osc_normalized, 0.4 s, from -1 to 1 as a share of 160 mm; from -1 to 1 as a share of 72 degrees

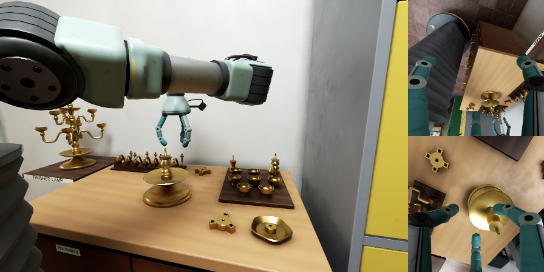R 347 -487 1067, -1 1 -100, -72 69 1, 67, tips 0 -41 147, 36 20 147, -36 21 147. L 430 73 1153, -14 -28 -95, 99 4 -15, 142, tips 0 82 147, 71 -41 147, -71 -41 147. Base. Camera -272 -296 1198, 89 -42 -18, -43 -90 -2

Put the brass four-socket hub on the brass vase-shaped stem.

[0.307, -0.486, -0.393, -0.003, 0.000, 0.135, 0.05, 0.000, 0.000, 0.000, 0.000, 0.000, 0.000, 0.000, 0.000, 0.000, 0.000, 0.000, 0.000, 0.000, 0.000, 0.000, -1.00, 0.000, 0.000, 0.000, 0.000, 0.000, 0.000, 0.000, 0.000, 0.000, 0.000, 0.000, 0.000]
